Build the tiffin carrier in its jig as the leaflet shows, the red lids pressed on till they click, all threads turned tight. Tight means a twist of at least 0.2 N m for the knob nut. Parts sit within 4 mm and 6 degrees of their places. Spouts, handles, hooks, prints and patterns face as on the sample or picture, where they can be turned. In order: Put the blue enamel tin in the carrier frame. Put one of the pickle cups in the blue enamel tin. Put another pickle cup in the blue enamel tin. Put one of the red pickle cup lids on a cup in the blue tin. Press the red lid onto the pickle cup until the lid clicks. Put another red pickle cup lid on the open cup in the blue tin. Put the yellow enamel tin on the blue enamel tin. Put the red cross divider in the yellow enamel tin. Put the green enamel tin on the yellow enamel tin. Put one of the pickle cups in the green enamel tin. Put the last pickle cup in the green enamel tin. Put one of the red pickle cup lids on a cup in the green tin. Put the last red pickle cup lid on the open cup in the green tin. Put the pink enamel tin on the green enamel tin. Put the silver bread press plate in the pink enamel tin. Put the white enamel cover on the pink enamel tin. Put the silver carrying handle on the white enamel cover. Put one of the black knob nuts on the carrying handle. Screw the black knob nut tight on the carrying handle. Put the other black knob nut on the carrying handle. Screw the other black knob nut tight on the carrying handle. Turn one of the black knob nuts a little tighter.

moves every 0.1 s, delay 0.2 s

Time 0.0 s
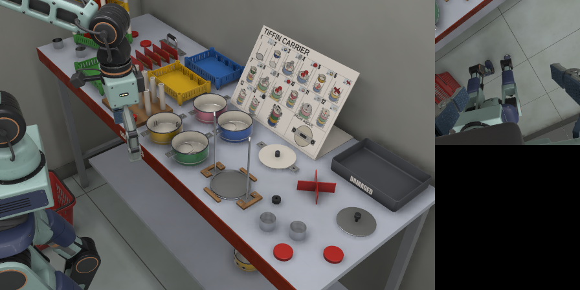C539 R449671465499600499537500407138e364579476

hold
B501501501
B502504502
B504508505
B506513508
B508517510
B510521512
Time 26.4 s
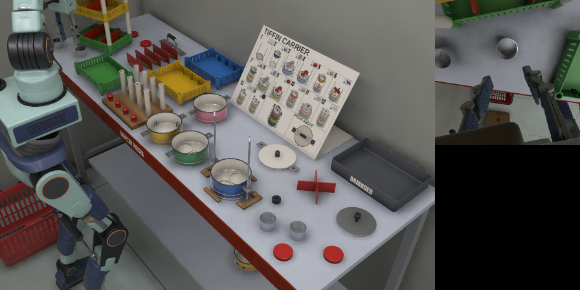C539 R350727706500600500590500456058e356607634

R512518513
R509518510
R505511506
R502505503
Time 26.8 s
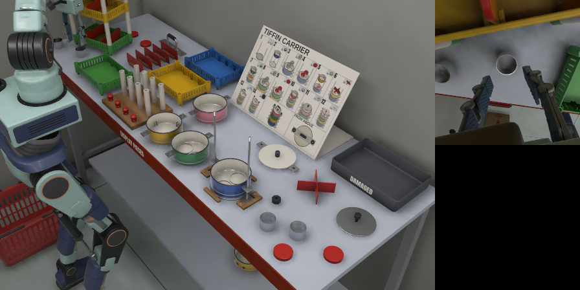C539 R355732712500600499590500456058e359611639

hold
hold
hold
R500509500
R500518500
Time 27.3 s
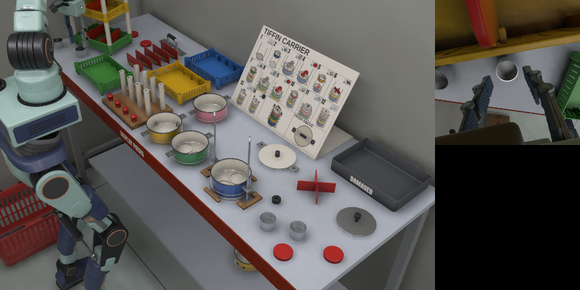C539 R356734713500600500590500456058e359614641

R500521500
R500518500
R500511500
hold
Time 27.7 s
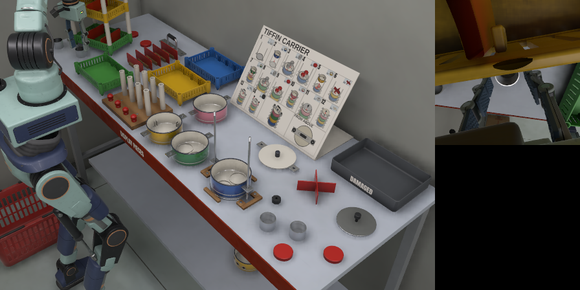C539 R356740713500600500590500456058e359617643

hold
hold
R500500500500501500460
R500500500500501500460
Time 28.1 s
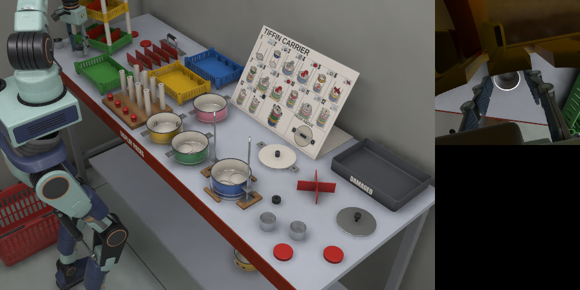C539 R356743713500600500590500456058e359618644

R500500500500500500460
R500500500500500500460
R501500500500500500490
R500500500500500500490
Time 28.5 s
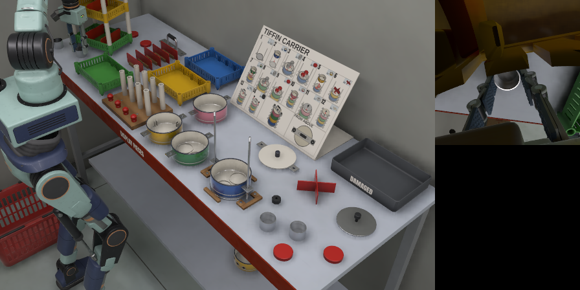C539 R356743713500600500589500455043e359618644

R500500500500500500490
hold
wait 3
R500491500
R501479499
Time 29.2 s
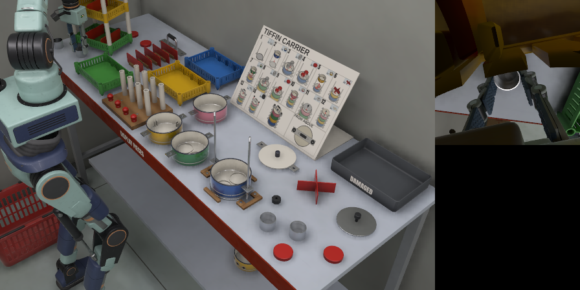C539 R356743713500600500589500455042e359618644

R503465496
R506457493
R513456484
R520462474499501500500
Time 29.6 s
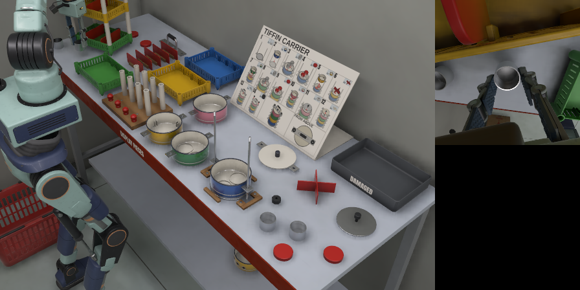C539 R357732712500600500589500455042e359613640

R527472466500503500500e508471468
R531480462499503500500e508473468
R532486460499502500500
R534488459499503500500
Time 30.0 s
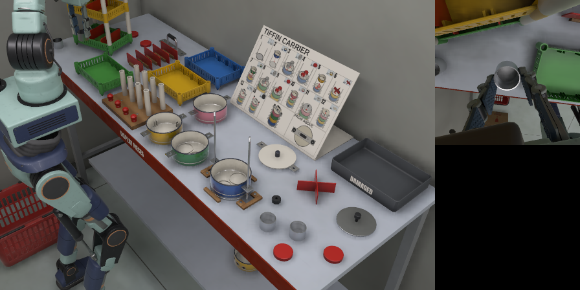C539 R368716698500600501588500453042e364597624

R534489459499503500500
R533489460499503500500
R533489459
R534488458499502499500
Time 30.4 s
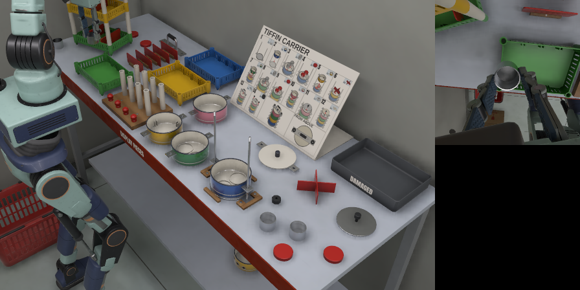C539 R380712682500600501586501449042e368590613

R533488459499503499500
R533489460499503500500
R534489460499503500500
R534489459499503500500
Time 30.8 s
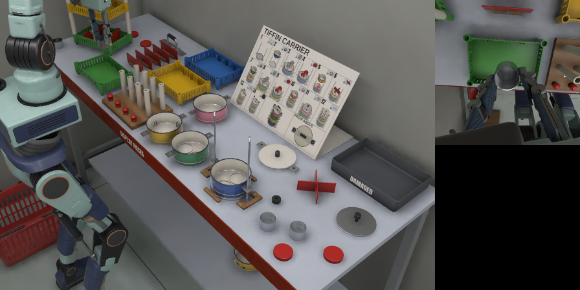C539 R394707664500600501584501446042e370584599

R533489459499502499500
R534488459499502499500
R533488459499503500500
R533488459500503500500
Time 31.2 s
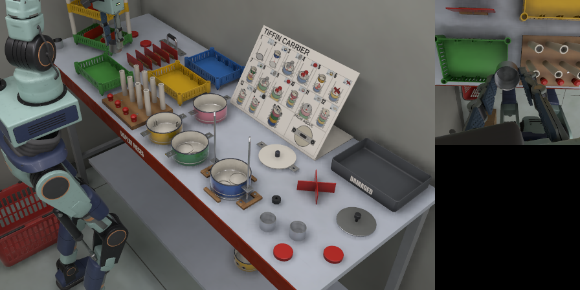C539 R409702646500600501582500443042e371581586

R533489459500503499500
R533489459499503499500
R534488459
R534488460499502500500
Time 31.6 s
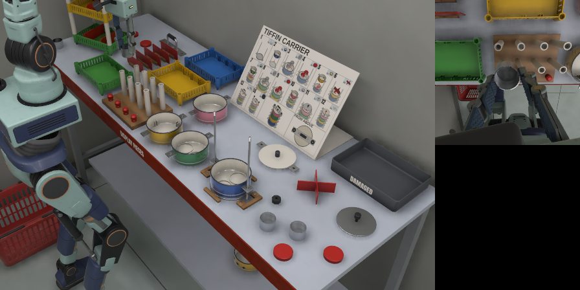C539 R423697628500600501579501439042e370579576

R534488459499503500500
R534489459499503499500
R533489459499503499500
R533489460499503499500
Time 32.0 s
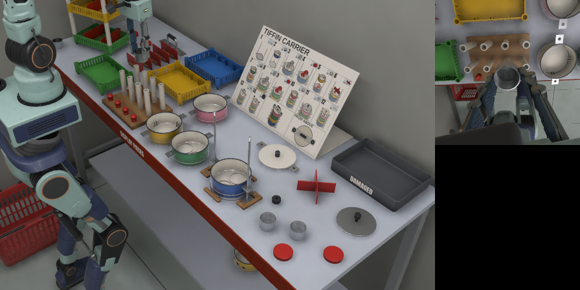C539 R437691610499600501577501436042e370579572

R534488459499503499500
R534488460
R533489460500502500500
R534491459500503500500
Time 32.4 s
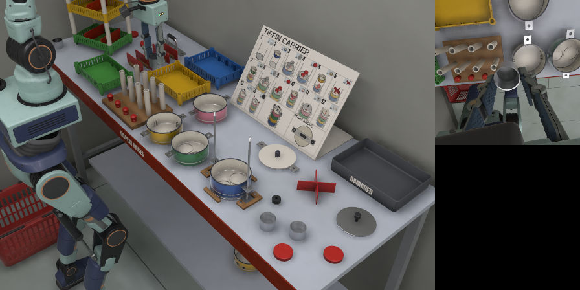C539 R452686592500600500574500433042e373579573

R535493458499503499500
R535494458499503499500
R534495458499503499500e532510512
R534497459500503499500
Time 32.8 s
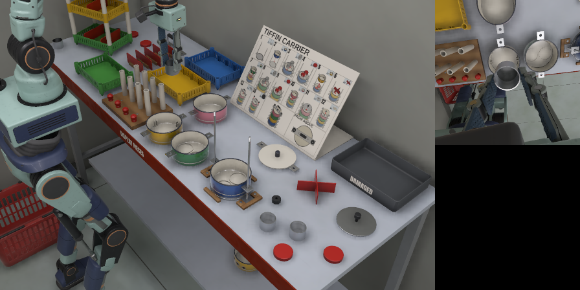C539 R466682574500600500572501431042e382581577

R534499459499503499500
R534500457499503499500
R534500458
R534500459500502499500
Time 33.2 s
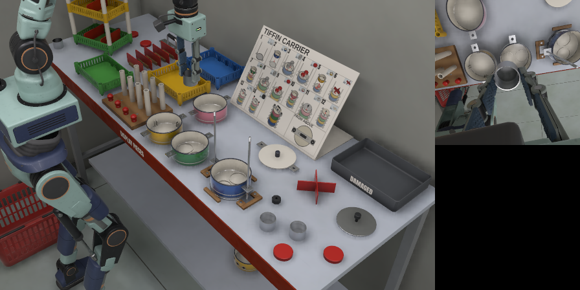C539 R481681555499600500569501427042e398586581

R534500458499503499500
R534500458499503499500
R534501458500503499500
R533505459500503499500
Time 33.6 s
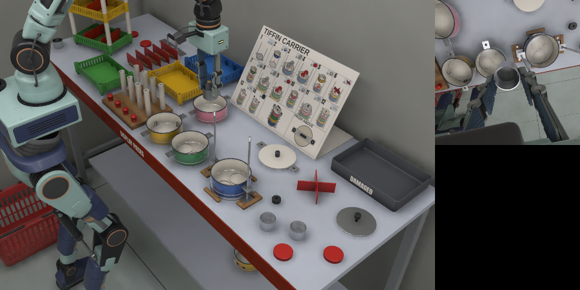C539 R496681537499600500566500425042e416596576

R530516463
R527528468499502499500
R519541479e522528488
R510550489e515521498
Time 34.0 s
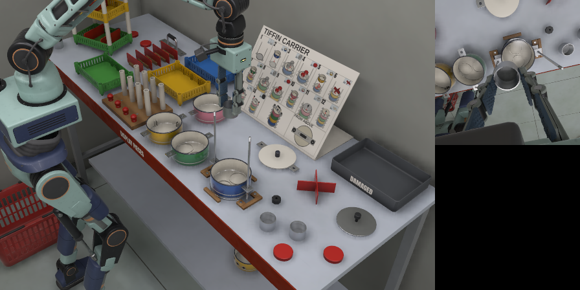C539 R510688518499600500563501422042e434613562

R504553497e510514503
R501553500e509513503
R500549501e509513503
R500544501
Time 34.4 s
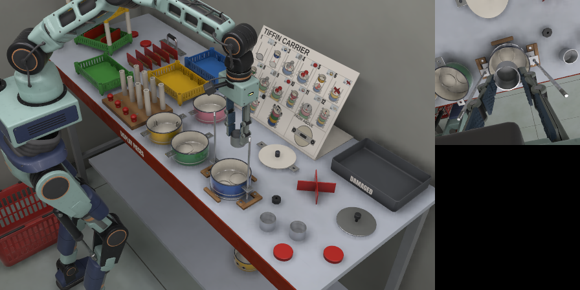C539 R513708515500600500562500422042e439620561

R501532501
R500521500
R500508500
R499502500
